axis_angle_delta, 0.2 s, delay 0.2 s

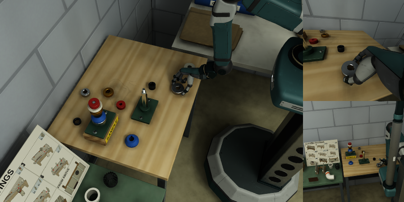R 501 89 15, 29 50 -82, 86 -51 0, 35, tips 16 11 124, 15 79 125, 6 44 66. Camera 299 850 1031, 23 -52 -82, -92 -39 -2

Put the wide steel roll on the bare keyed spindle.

position: 0.0 0.0 0.1; rotation: -0.70 0.38 0.61 2.9; gripper: 4.1; thumb: 0.0 -0.5 0.0; index: 0.0 0.4 0.0; middle: 0.0 0.0 0.1
